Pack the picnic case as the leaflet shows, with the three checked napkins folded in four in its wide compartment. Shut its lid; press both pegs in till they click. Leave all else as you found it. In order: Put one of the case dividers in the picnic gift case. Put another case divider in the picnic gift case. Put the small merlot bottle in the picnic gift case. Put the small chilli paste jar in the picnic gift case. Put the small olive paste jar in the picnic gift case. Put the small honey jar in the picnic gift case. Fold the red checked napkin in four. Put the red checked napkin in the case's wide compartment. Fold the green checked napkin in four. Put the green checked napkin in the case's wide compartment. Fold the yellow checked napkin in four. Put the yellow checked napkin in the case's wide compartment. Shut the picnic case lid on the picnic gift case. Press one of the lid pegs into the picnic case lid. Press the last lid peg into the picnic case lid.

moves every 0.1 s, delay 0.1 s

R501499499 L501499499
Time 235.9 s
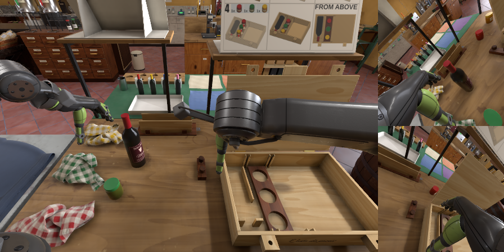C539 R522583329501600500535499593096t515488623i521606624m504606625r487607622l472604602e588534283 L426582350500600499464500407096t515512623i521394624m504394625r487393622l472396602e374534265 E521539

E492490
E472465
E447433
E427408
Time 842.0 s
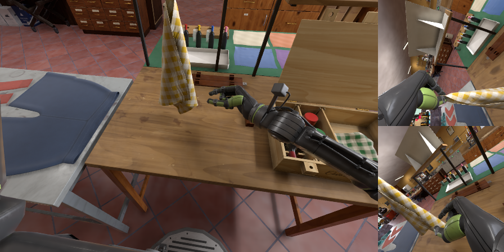C550 R515584354404519522522499597009t515530624i516564626m506543575r490540566l479539560e612588269 L489521369437576512503517401000t513460625i517448626m506455563r490457556l478458551e456492296 E508550

R489503500501503505500 L501498501500497500500e507507506
R493502500500502503500 L500498501500498500500e504508507
L500499500
R498499499
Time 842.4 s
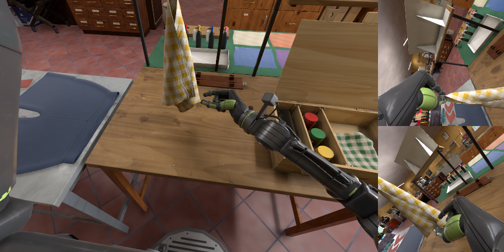C550 R511586355405511527528500596009t515530624i516564626m506543575r490540566l479539560e605599267 L490520370436576508507517402000t513460625i517448626m506455563r490457556l478458551e459494298 E508550

hold
hold
hold
hold
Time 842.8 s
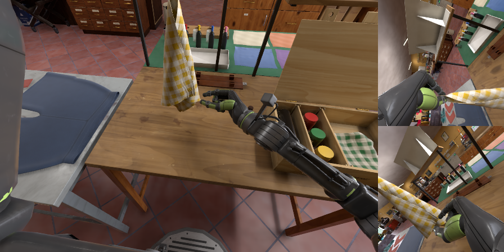C550 R511586355405511528528500596009t515530624i516564626m506543575r490540566l479539560e604599267 L490520370436576508507517402000t513460625i517448626m506455563r490457556l478458551e460495298 E508550

hold
hold
hold
hold
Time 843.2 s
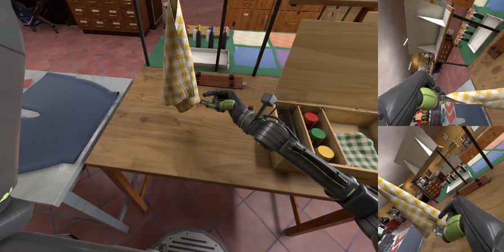C550 R511586355405511528528500596009t515530624i516564626m506543575r490540566l479539560e604599267 L490520370436576508507517402000t513460625i517448626m506455563r490457556l478458551e460494298 E508550

hold
hold
hold
hold
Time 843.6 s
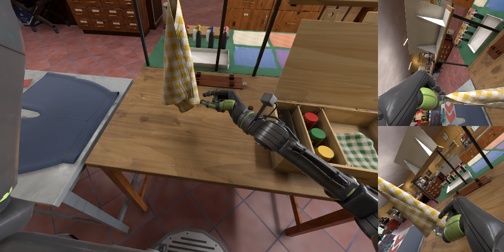C550 R511586355405511528528500596009t515530624i516564626m506543575r490540566l479539560e604599267 L490520370436576508507517402000t513460625i517448626m506455563r490457556l478458551e460494298 E508550

hold
hold
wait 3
R498499499
hold
